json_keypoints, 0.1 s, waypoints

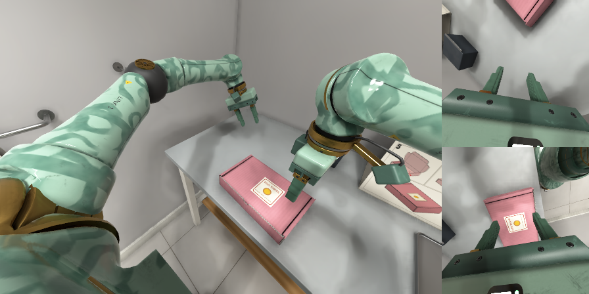R 448 30 174, 1 0 -100, -98 22 -1, 70. L 674 286 142, 14 -42 -90, -26 86 -44, 50. Base. Head 38 40. Camera 181 52 454, 60 47 -65, 61 -79 0
{"right": {"points": [446.7, 29.7, 293.7, 491.8, 19.9, 174.2, 404.3, 39.8, 173.3]}, "left": {"points": [657.8, 336.1, 249.5, 665.1, 315.6, 126.5, 682.9, 255.7, 157.2]}, "base": [0.0, 0.0, 0.000], "head": [0.660, 0.701]}

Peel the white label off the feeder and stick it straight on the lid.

{"done": true}
